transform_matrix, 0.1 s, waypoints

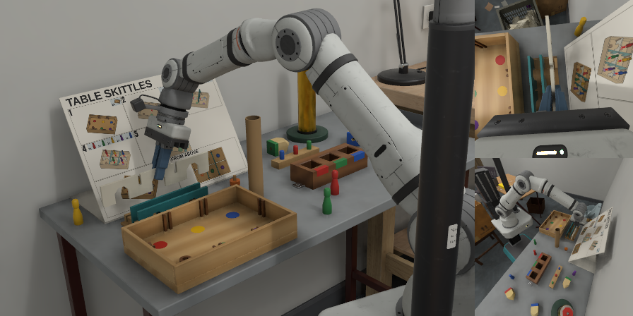R 635 334 99, -10 36 -93, 96 27 0, 6. Camera -613 614 641, 87 -33 -38, -37 -93 -5
matrix: -0.254 0.962 -0.100 0.635 0.891 0.273 0.364 0.334 0.377 0.003 -0.926 0.099; gripper: 0.006

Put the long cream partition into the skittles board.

matrix: -0.242 0.965 -0.104 0.609 0.889 0.264 0.374 0.327 0.388 -0.002 -0.922 0.120; gripper: 0.000
